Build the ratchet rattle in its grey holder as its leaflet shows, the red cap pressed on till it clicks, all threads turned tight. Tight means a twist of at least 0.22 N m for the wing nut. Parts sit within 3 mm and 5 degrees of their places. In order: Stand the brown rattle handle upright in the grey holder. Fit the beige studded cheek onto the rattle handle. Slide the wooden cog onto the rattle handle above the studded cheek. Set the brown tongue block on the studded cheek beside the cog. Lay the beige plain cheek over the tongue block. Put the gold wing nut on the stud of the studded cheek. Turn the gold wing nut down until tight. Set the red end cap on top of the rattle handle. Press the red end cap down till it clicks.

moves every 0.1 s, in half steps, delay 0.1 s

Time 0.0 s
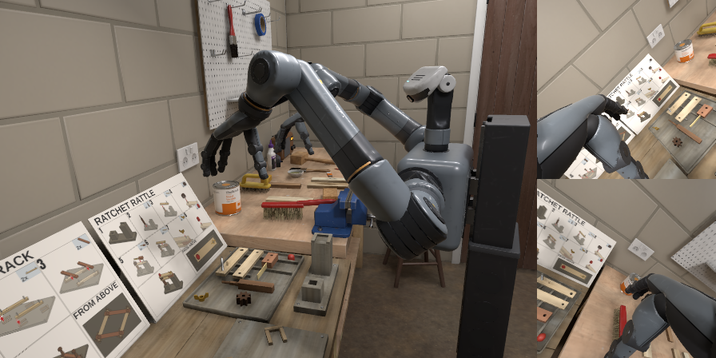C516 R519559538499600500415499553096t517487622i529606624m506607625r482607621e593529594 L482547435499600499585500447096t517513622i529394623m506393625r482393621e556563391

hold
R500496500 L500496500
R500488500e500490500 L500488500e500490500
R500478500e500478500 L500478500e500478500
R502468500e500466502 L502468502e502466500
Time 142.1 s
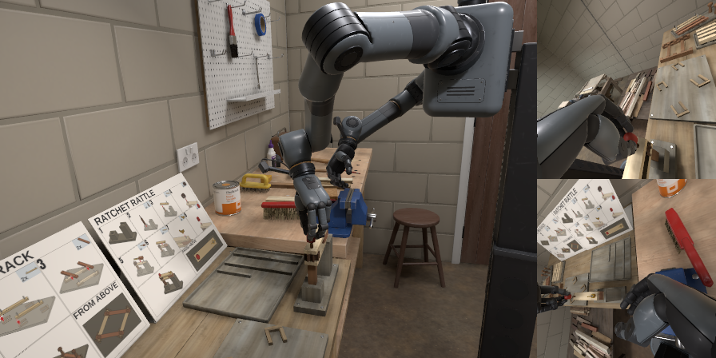C516 R557581531511530405433573515023t517527623i525567625m506567624r486567621e645524609 L520593454500600499462501592013t517468623i525438624m506438624r487458558e529487415

hold
L500500502502500498500t501491498
L500502502502500496500t501492498
L500502502
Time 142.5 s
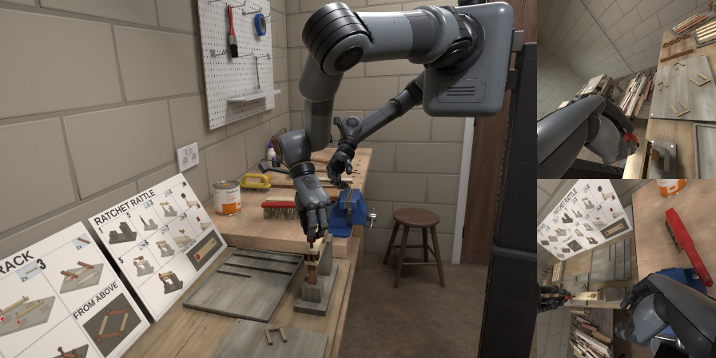C516 R557581531511530405433573515023t517527623i525567625m506567624r486567621e645524609 L520593455501600500462500592013t517468623i525439625m506439624r486457557e529487415

hold
Lt501493498i500503499m500503499
Lt501494498
hold
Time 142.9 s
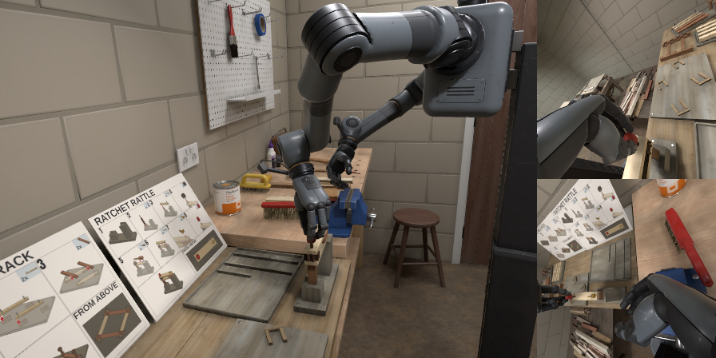C516 R557581531511530405433573515023t517527623i525567625m506567624r486567621e645524609 L520593455501600500462501592013t517468623i525439625m506438624r486457557e529487415

Lt500494499
Lt500493498
Lt500492498i500504499m500504499
Lt501492498
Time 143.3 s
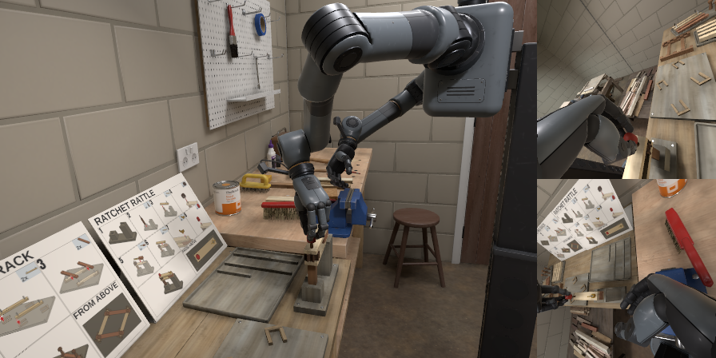C516 R557581531511530405433573515023t517527623i525567625m506567624r486567621e645524609 L520593455501600500462501592013t516468623i525439624m506438625r486457557e529487415

Lt501493498
L500500500500500498500t501495499i500503500m500503499
Lt501497500i500502500m500502499r500501501
L500502502498500498500r500501502
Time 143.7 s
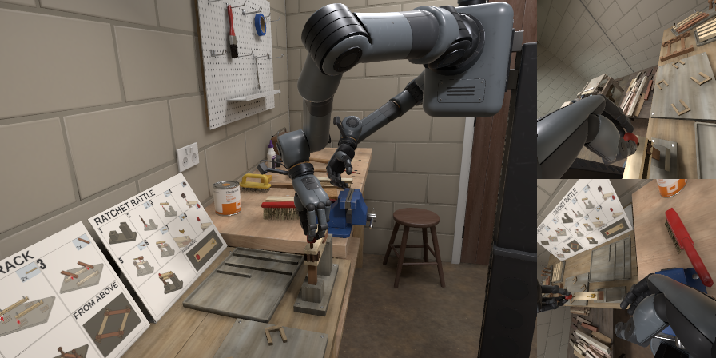C516 R557581531511530405433573515023t517527623i525567625m506567624r486567621e645524609 L520593455502600500462501592013t517468623i525439625m506438625r486457557e529488415

L500506502r500501503
L500508500t500497499i500501499m500501499r500501503
L502510500r500501503
L502510500t500498499
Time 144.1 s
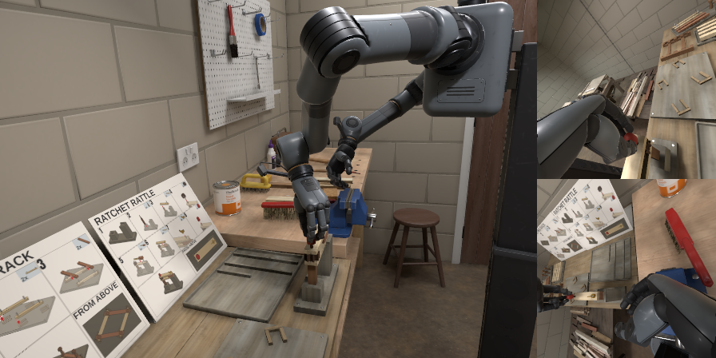C516 R557581531511530405433573515023t517527623i525567625m506567624r486567621e645524609 L520595455503600499462502592014t517469624i525438625m506438624r487459560e528489416

L500510500i500501500m500501500r500500502
L500506498t500496499i500502500m500502500
L500504500t500495499
Lr500500499
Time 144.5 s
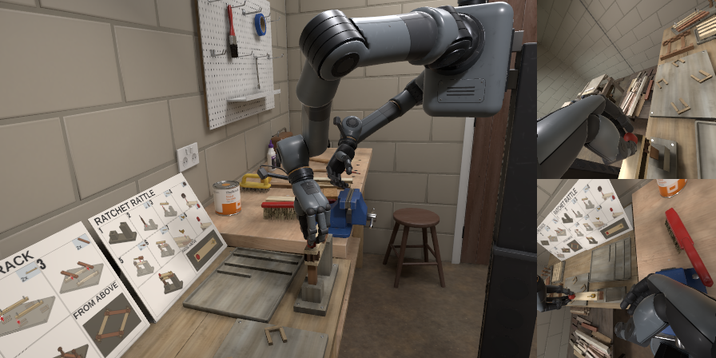C516 R557581531511530405433573515023t517527623i525567625m506567624r486567621e645524609 L520596455503600499462502592014t517468623i525439625m506438625r487459562e528490417

L500500500i500502499
hold
hold
Lt501497499
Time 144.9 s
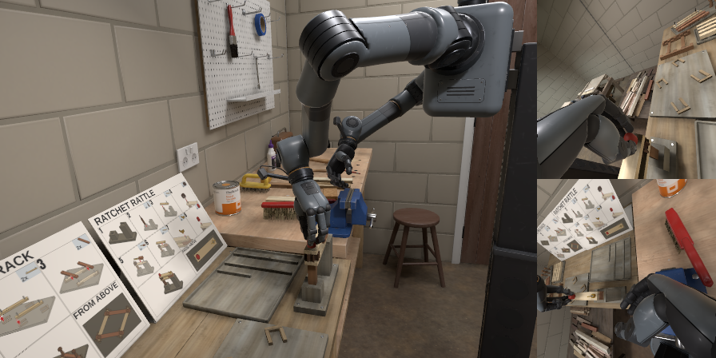C516 R557581531511530405433573515023t517527623i525567625m506567624r486567621e645524609 L520596455503600499462502592013t516468623i525439624m506438625r487459561e528490417

Lr500500501
L500500502
L502502504t500496499
hold
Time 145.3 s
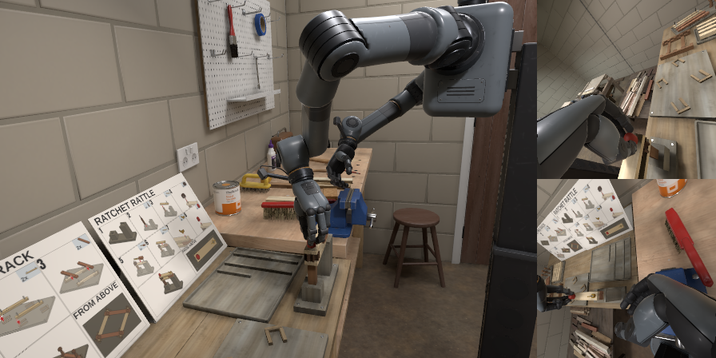C516 R557581531511530405433573515023t517527623i525567625m506567624r486567621e645524609 L520596455503600499462502592014t517468623i525439624m506438625r487459562e528490417

Lt500497499i500501500
Lt500499500m500501500
Lt500501500i500499500m500499500
Lt500502500i500499500m500498500
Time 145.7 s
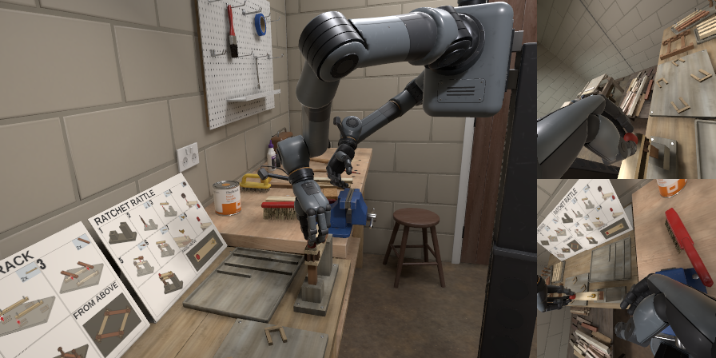C516 R557581531511530405433573515023t517527623i525567625m506567624r486567621e645524609 L520596455503600499462502592015t516469623i525438625m506438625r487459562e528490417

Lt500502500i500498500m500498500
Lt500503500i500497500m500497500
Li500497500m500497500r500500502
Lr500501503
L500498500r500501504
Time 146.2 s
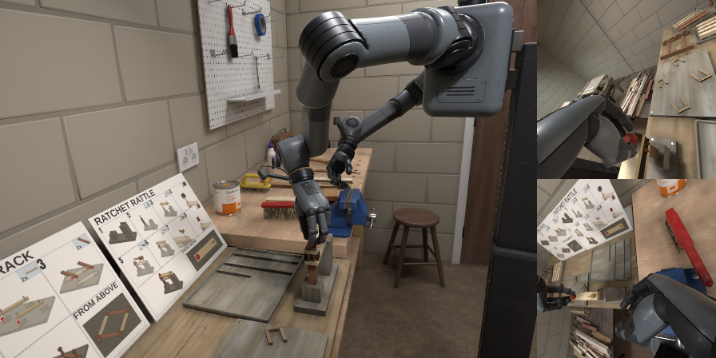C516 R557581531511530405433573515023t517527623i525567625m506567624r486567621e645524609 L520596455503600499462502592021t516472623i525435625m506434625r487459563e528490417

L500490500i500499500
L500482500t500497500i500503500m500504499r500500502
L502478498500500502500t500495500i500505500m500506499
L502480498501500506500
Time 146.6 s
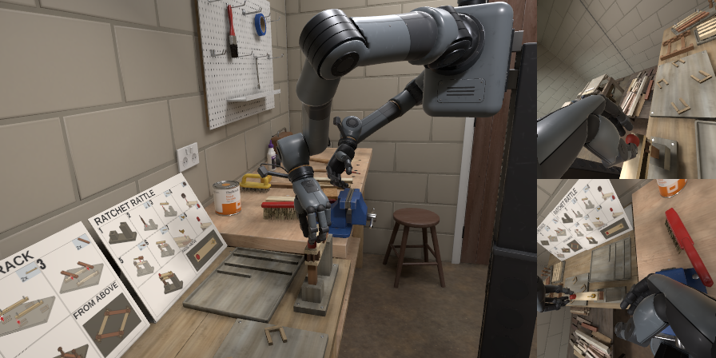C516 R557581531511530405433573515023t517527623i525567625m506567624r486567621e645524609 L520594455503600499462502592020t516471623i525436625m506435625r487460567e528488416

L502488498t500496500i499505500m500505500
Lt500496500i499505500m500504500
L500502500t500496500i499505500m500504500
L498508500t500496500i499506500m500505500
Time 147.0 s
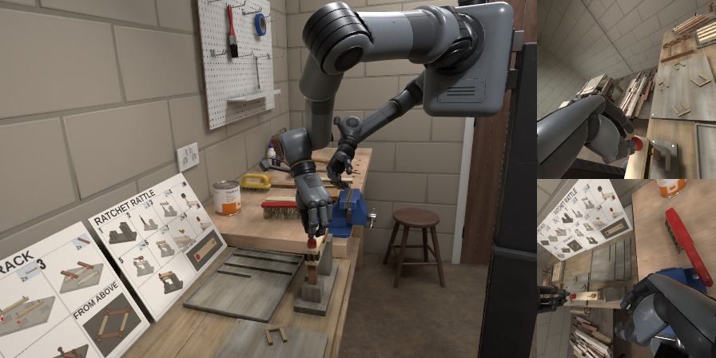C516 R557581531511530405433573515023t517527623i525567625m506567624r486567621e645524609 L521592455500600499462501592008t516466623i524442625m506442624r487460567e529487415

L500514500t500496500i499506500m500505500
L500518500t500496500m500505500
L502520500t500496500m500504500
L502520500t500495500
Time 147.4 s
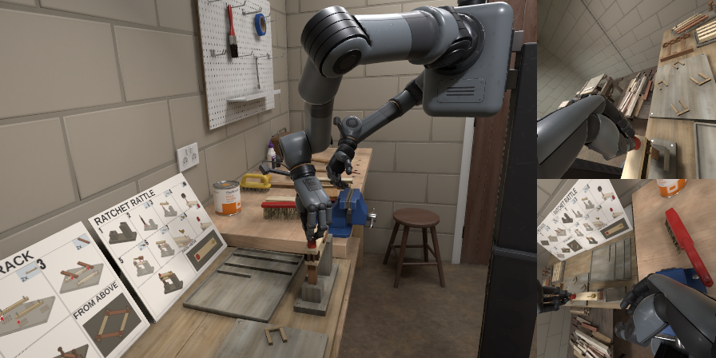C516 R557581531511530405433573515023t517527623i525567625m506567624r486567621e645524609 L520594455500600499462501592000t516462624i524448625m506447624r487460567e528489416

L500522500t501491497i500506498m500503499r500500499
L498524500t501493497i500505498m500502499r500500498
L498526500
Lr500499498
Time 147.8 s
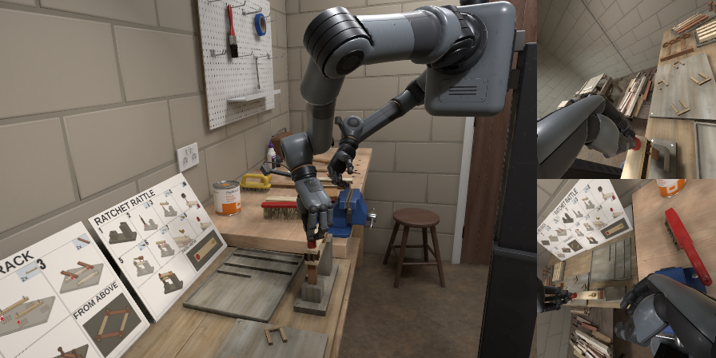C516 R558580531511530405433573515023t517527623i525567625m506567624r486567621e645524609 L521595455499600499462501592000t516462624i524450624m506447623r487460566e528489416

hold
Lt501491498i500504499m500503500r500500498
Lt501490497m500504500
Lt502489497i500505499r500500499
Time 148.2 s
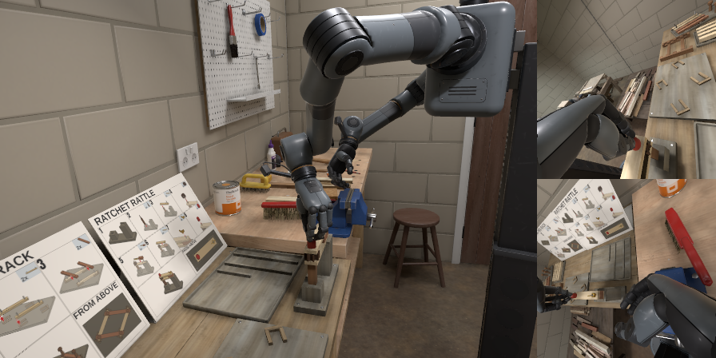C516 R558580531511530405433573515023t517527623i525567625m506567624r486567621e645524609 L521595455499600499462501592000t516462623i524450625m506447623r487460563e528489416

Lt502488496i500505498m500505499r500500499
L498526500t502487496i500505498
Lt502486495i500505498m500506499
L498528500t502484495r500499499
L498530500t502483494i500505497m500506498
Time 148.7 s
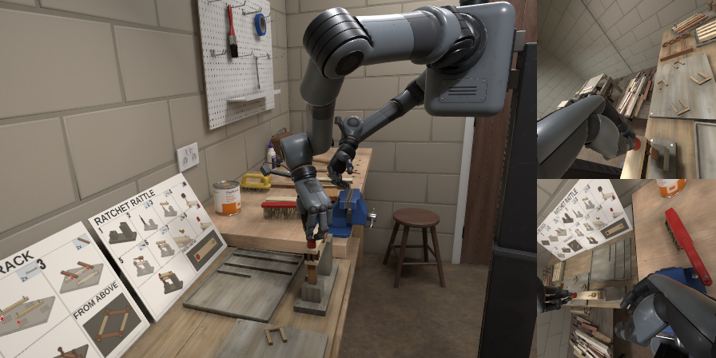C516 R558580531511530405433573515023t517527623i525567625m506567624r486567621e645524609 L521595455499600499462501592000t516463623i523453624m506447623r487460562e528489416

hold
Lt503481493i500506497m500507498r500500499
hold
Lt503479492i499507497m500508498r500500499
hold
Lt503477491i499508496m500509497r500500499
L498526500
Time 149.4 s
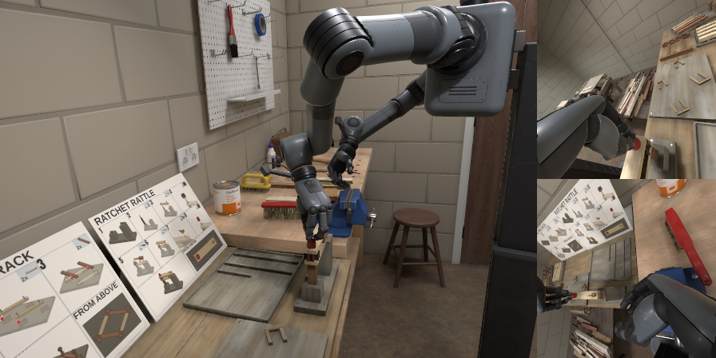C516 R558580531511530405433573515023t517527623i525567625m506567624r486567621e645524609 L521595455499600499462500592000t516462623i523453623m506447622r487459560e528489416

L498510500t504475490m500510497
L500492500
L498486498
L500482498i499511495m500507496r500499499
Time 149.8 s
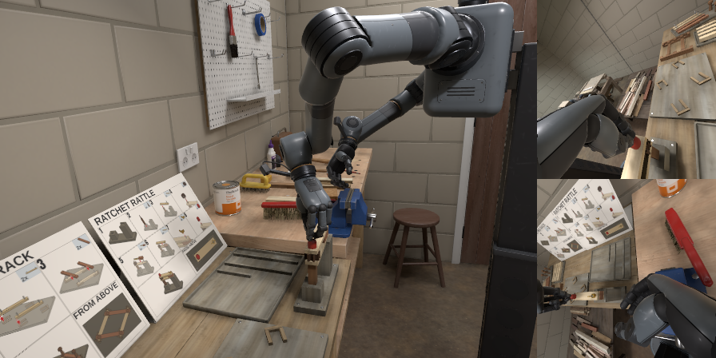C516 R557581531511530405433573515023t517527623i525567625m506567624r486567621e645524609 L520594455500600499462501592000t516458622i524450625m506451623r487459560e529488415

L502470496t504478490i499511494m500508496
L501454492i499509496
L497438486t503491496i500498500m500498500r500501501
L492428481t501516502i501484502m500483502r500501505
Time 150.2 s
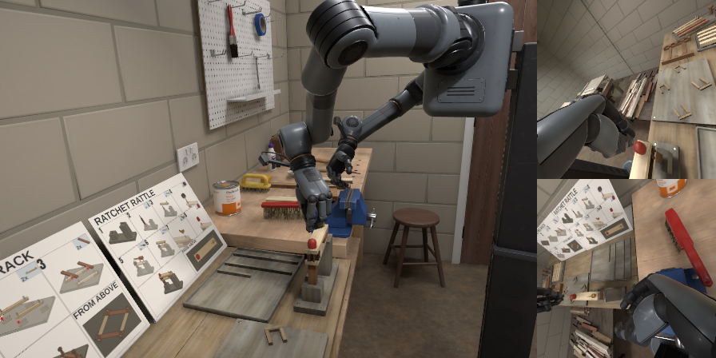C516 R557580531511530405433573515023t517527623i525567625m506567624r486567621e645524609 L520584453500600499462501592000t516457622i524449625m506450623r487458559e531483411

L490428481t501530502i503472501m500470502r500501506
L492436483t501532502i503472500m500469501r500500506
L497456488t500524500i502483499m500478500r500501504
L499474492i501489499
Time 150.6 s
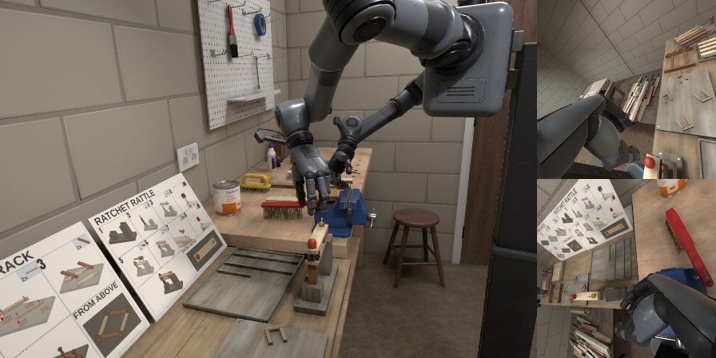C516 R557580531511530405433573515023t517527623i525567625m506567624r486567621e645524609 L519571449500600499462500592051t517487624i527420626m506418624r487459566e537475405

L500488498
L498496500
hold
L500502500502500500500
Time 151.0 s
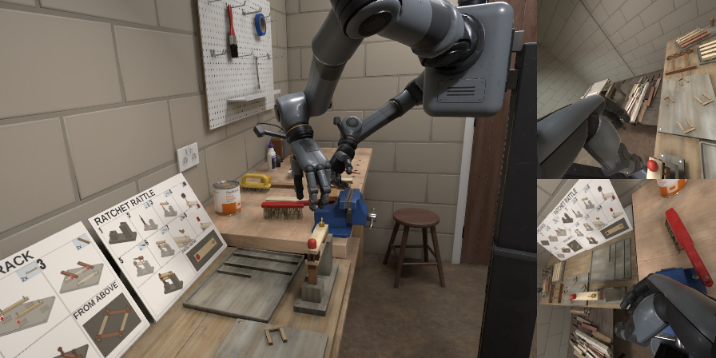C516 R557581531511530405433573515023t517527623i525567625m506567624r486567621e645524609 L518569449500600499462501592060t517492624i527415625m506415624r487460567e538474405

hold
L500500500500500500500
L500500500
hold
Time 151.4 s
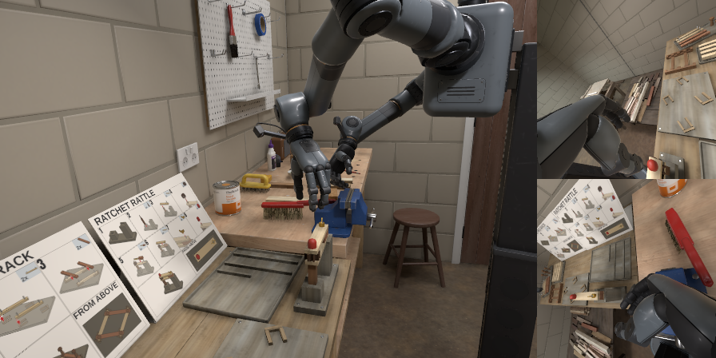C516 R557580531511530405433573515023t517527623i525567625m506567624r486567621e645524609 L519569449500600500462500592061t517492624i527415625m506415624r487460567e538474405

hold
hold
hold
hold
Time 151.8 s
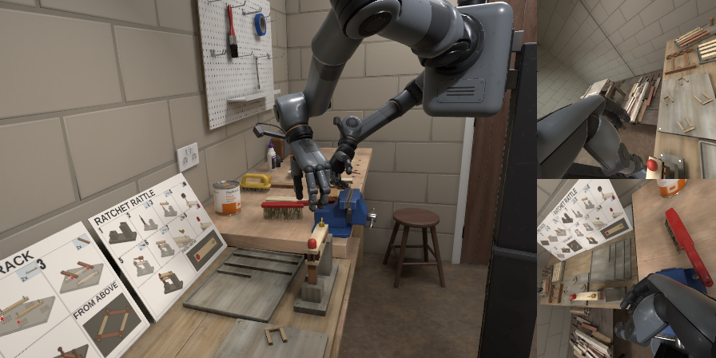C516 R557581531511530405433573515023t517527623i525567625m506567624r486567621e645524609 L518569449500600500462500592061t517492624i527415625m506415624r487460567e538474405

hold
hold
hold
hold
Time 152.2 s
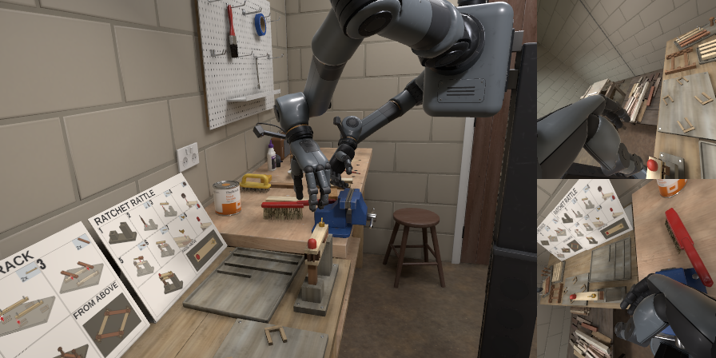C516 R557581531511530405433573515023t517527623i525567625m506567624r486567621e645524609 L518569449500600500462500592061t517492624i527415625m506415624r487460567e538474405

hold
